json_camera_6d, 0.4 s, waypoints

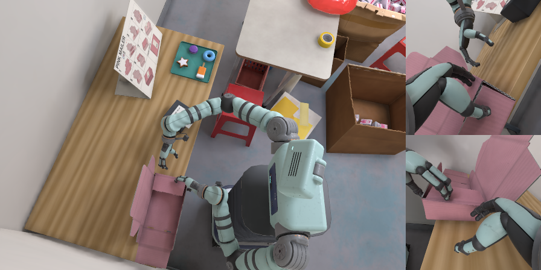R -151 129 1547, 26 61 74, -66 67 -32, 60, tips 13 3 105, 18 75 106, 3 75 105. L -92 233 1521, -54 25 81, 70 67 26, 57, tips 12 -5 104, 17 -77 105, 4 -74 105. Base. Camera 2380, 8 -35 -93
{"right": {"position": [-0.151, 0.129, 1.547], "rotation": [0.701, 0.410, -0.583, -0.664, 0.674, -0.324], "gripper": 0.060, "thumb": [0.013, 0.003, 0.105], "index": [0.018, 0.075, 0.106], "middle": [0.003, 0.075, 0.105]}, "left": {"position": [-0.092, 0.233, 1.521], "rotation": [0.474, -0.704, 0.529, 0.698, 0.666, 0.261], "gripper": 0.057, "thumb": [0.012, -0.005, 0.104], "index": [0.017, -0.077, 0.105], "middle": [0.004, -0.074, 0.105]}, "base": [0.000, 0.000, 0.000]}

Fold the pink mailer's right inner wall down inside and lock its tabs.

{"right": {"position": [-0.146, 0.138, 1.524], "rotation": [0.851, 0.404, -0.335, -0.510, 0.787, -0.347], "gripper": 0.059, "thumb": [0.013, 0.003, 0.105], "index": [0.018, 0.075, 0.105], "middle": [0.003, 0.076, 0.106]}, "left": {"position": [-0.094, 0.236, 1.527], "rotation": [0.476, -0.701, 0.531, 0.710, 0.663, 0.239], "gripper": 0.042, "thumb": [0.012, -0.006, 0.104], "index": [0.019, -0.066, 0.105], "middle": [0.004, -0.069, 0.105]}, "base": [0.000, 0.000, 0.001]}
